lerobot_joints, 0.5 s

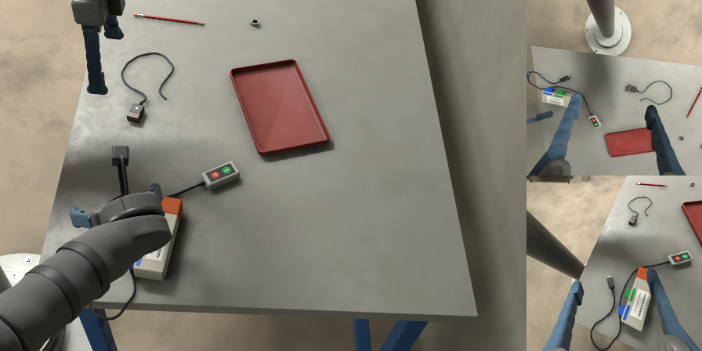R joints 31 96 -48 125 -71 65 -92, 343 -300 134, 3 66 -75, 100 -4 0, 124. L joints 101 8 -86 101 -116 114 -153, 410 -71 243, 0 0 -100, 49 87 0, 124. Camera 254 -915 1056, 30 50 -81, 90 -43 7
{"right_j1.pos": 31.3, "right_j2.pos": 95.7, "right_j3.pos": -48.2, "right_j4.pos": 125.0, "right_j5.pos": -71.4, "right_j6.pos": 64.5, "right_j7.pos": -92.2, "right_grip.pos": 100, "left_j1.pos": 100.7, "left_j2.pos": 8.2, "left_j3.pos": -85.9, "left_j4.pos": 101.0, "left_j5.pos": -116.2, "left_j6.pos": 114.2, "left_j7.pos": -153.5, "left_grip.pos": 100}

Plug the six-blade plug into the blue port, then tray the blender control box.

{"right_j1.pos": 36.4, "right_j2.pos": 95.0, "right_j3.pos": -52.5, "right_j4.pos": 125.2, "right_j5.pos": -75.0, "right_j6.pos": 71.1, "right_j7.pos": -98.2, "right_grip.pos": 100, "left_j1.pos": 100.7, "left_j2.pos": 8.1, "left_j3.pos": -86.0, "left_j4.pos": 101.0, "left_j5.pos": -116.2, "left_j6.pos": 114.2, "left_j7.pos": -153.5, "left_grip.pos": 100}
